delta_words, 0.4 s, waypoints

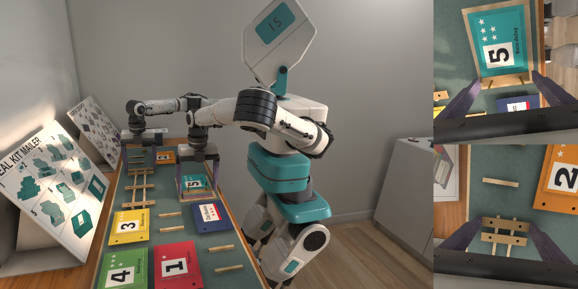R -311 478 982, 0 100 0, 97 0 24, 105. L -54 463 795, 0 100 0, 97 0 24, 115. Base. Camera 505, 1 35 94, 100 -3 0

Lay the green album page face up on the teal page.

R tipaway 0 close 6 L left 1 up 31 near 4 tipaway 0 B500500500
